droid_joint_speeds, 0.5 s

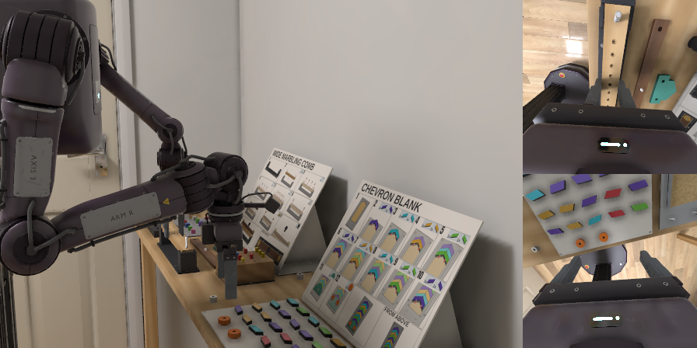R joints -12 1 -18 117 -9 -106 27, 360 -104 124, 0 0 -100, 0 -100 0, 110. L joints 79 93 -122 98 -48 -5 13, 284 513 63, 0 0 -100, 99 16 0, 29. Torso joints 851. Base. Camera 228 -1284 531, 16 97 -17, 99 -17 -1

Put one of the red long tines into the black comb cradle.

[0.00, 0.00, 0.00, 0.00, 0.00, 0.00, 0.00, 0.00, 0.00, 0.00, 0.00, -0.01, 0.01, 0.01, -0.01, 0.61, 0.000, 0.000, 0.000, 0.000]
